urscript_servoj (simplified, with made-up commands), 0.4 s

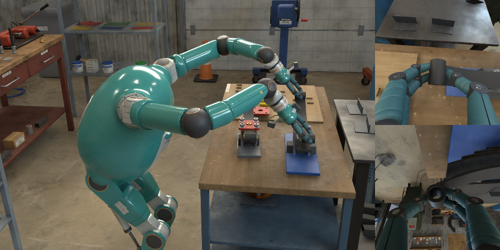R joints 112 70 -68 93 68 -72 -38, 699 -227 183, 65 0 -76, -1 100 -1, 25, tips 0 -24 146, 12 18 147, -12 18 145. L joints 120 68 -79 95 -111 70 -29, 693 201 180, 65 1 -76, 2 -100 0, 24, tips 0 22 145, 12 -20 146, -12 -19 146. Torso joints 381. Base. Camera 542 -1691 886, -17 90 -41, 99 17 -4
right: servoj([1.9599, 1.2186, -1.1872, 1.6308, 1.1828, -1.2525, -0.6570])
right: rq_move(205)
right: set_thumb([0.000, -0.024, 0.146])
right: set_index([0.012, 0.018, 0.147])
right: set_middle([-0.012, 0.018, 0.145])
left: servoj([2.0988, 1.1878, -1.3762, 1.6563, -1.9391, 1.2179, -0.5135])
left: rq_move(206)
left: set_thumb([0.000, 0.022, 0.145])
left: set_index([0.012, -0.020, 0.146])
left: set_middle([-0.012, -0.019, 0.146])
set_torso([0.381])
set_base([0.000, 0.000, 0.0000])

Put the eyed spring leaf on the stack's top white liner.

right: servoj([1.9431, 1.2198, -1.1900, 1.6457, 1.1651, -1.2423, -0.6435])
right: rq_move(235)
right: set_thumb([0.000, 0.003, 0.135])
right: set_index([0.012, -0.005, 0.137])
right: set_middle([-0.012, 0.001, 0.138])
left: servoj([2.0823, 1.1906, -1.3784, 1.6710, -1.9539, 1.2059, -0.4973])
left: rq_move(235)
left: set_thumb([0.000, -0.002, 0.134])
left: set_index([0.012, 0.000, 0.139])
left: set_middle([-0.012, 0.000, 0.138])
set_base([0.000, 0.000, 0.0001])
